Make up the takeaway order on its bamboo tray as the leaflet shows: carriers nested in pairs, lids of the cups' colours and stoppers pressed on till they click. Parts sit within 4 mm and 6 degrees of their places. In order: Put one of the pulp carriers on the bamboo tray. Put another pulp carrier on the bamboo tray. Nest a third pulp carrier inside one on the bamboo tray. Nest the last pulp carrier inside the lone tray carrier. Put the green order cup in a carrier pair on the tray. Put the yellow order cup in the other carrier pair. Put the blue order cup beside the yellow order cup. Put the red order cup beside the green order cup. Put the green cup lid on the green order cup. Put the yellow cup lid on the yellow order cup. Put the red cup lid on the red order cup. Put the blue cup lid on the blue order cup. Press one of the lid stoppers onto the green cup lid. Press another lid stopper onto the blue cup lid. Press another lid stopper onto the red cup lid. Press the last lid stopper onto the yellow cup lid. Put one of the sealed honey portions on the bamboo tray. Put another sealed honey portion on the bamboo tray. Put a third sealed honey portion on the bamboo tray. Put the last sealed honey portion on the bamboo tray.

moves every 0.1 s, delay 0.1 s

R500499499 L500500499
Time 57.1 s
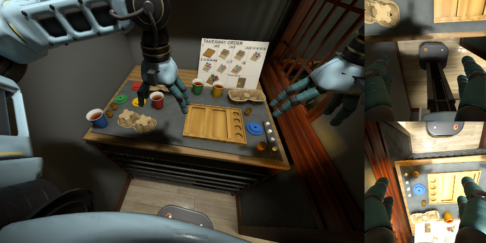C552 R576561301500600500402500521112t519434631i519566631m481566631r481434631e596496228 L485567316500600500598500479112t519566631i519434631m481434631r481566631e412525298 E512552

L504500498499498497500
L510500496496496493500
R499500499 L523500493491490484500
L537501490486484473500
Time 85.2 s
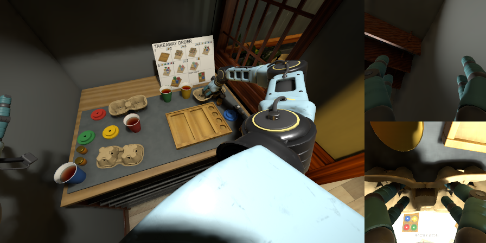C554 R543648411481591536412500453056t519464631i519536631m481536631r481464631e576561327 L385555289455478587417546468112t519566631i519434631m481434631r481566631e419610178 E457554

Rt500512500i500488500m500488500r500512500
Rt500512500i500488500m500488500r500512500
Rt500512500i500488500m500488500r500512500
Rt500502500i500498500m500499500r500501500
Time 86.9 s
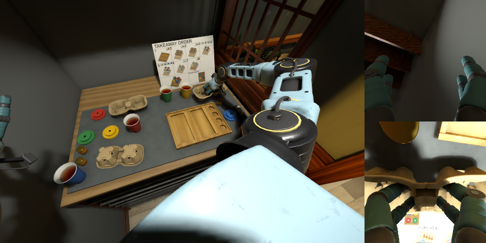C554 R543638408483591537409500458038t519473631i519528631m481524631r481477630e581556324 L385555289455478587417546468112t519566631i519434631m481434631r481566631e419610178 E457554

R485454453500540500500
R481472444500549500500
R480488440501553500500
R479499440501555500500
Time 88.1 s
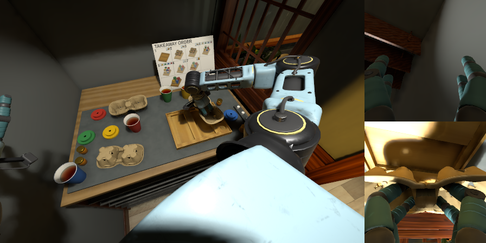C554 R528631358537591518459499591038t519474631i519528631m481524631r481477630e577557327 L386555289455478587417546468112t519566631i519434631m481434631r481566631e420610178 E457554

hold
hold
hold
hold
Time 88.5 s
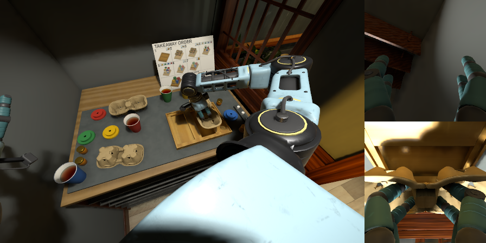C554 R527631355539591514467500594038t519474631i519528631m481524631r481477630e576557328 L386555289455478587417546468112t519566631i519434631m481434631r481566631e419610178 E457554

hold
R501505499
R501513499500500501500
R501525499
R500534499
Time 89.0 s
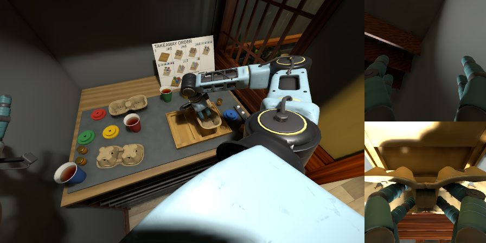C554 R527634355538591513467500595038t519474631i519528631m481524631r481477630e575558328 L386555289455478587417546468112t519566631i519434631m481434631r481566631e419610178 E457554

R500534499
R500529499
R501519499
R500512498
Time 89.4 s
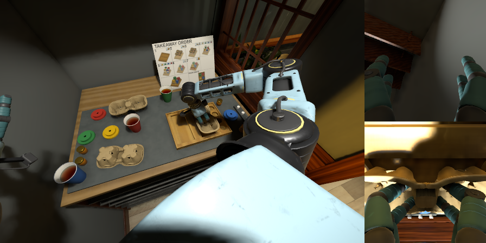C554 R527644355538591513467500595038t519474631i519528631m481524631r481477630e572561329 L386555289455479587417546468112t519566631i519434631m481434631r481566631e419610178 E457554

hold
R500503499t500506498i500489497m500494498r500505499
Rt500502499i500496499m500498499r500502499
Rt500499500i500501500m500501500r500499500
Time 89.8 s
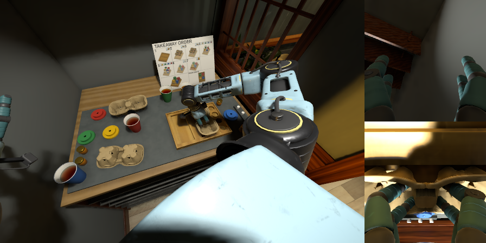C554 R527646355538592513467500595038t519473631i519528631m481524631r481477630e572562330 L386555289455478587417546468112t519566631i519434631m481434631r481566631e419610178 E457554

Rt500497500i500503500m500503500r500497500
Rt500495500i500505500m500505500r500495500
Rt500494500i500506500m500509500r500491500
Rt500496500i500504500m500507500
Rt500499500i500501500
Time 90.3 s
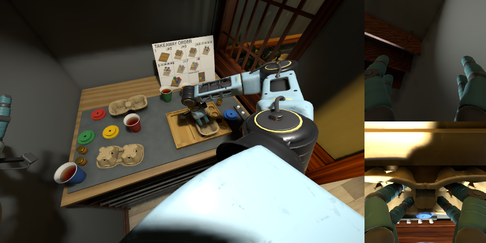C554 R527647355538592513467500594050t519467631i519533631m481530631r481470630e572562330 L386555289455478587417546468112t519566631i519434631m481434631r481566631e419610178 E457554

hold
Rr500499501
Rr500500501
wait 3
R500491498
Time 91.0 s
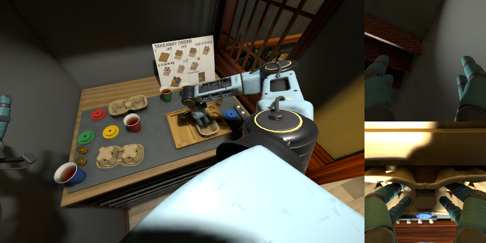C554 R527646355538592513467500594050t519467631i519534631m481533631r481467631e572562330 L386555289455478587417546468112t519566631i519434631m481434631r481566631e419610178 E457554

R500481498t500494500i500506500m500506500r500494500
R500464499t500482500i500518500m500518500r500482500
R499450499t500480500i500520500m500520500r500480500
R493446495500501501500t500485500m500516500
